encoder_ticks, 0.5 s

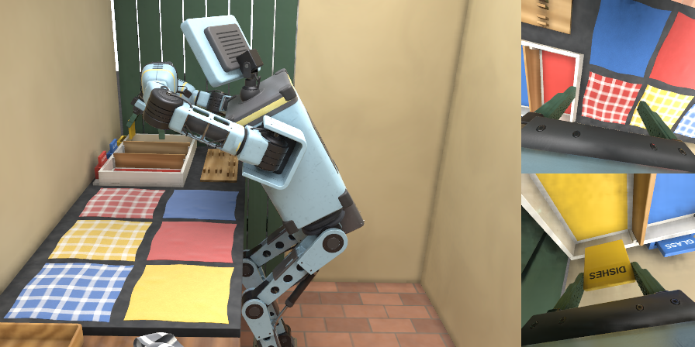R joints 104 57 -52 58 72 -73 -5, 680 -567 945, 53 0 -85, -1 100 0, 79. L joints 142 8 -84 91 -68 98 -94, 433 -31 1065, 0 0 -100, 0 100 0, 110. Torso joints 361. Base. Camera 132 1664 1569, -2 -93 -36, -100 2 3
3232,2695,1452,2711,2865,1219,1996,79,3669,2141,1089,3083,1278,3162,975,110,361,0,0,2048

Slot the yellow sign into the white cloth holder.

3231,2699,1453,2719,2866,1218,2000,69,3670,2142,1090,3088,1279,3162,978,110,361,48,-2,2048
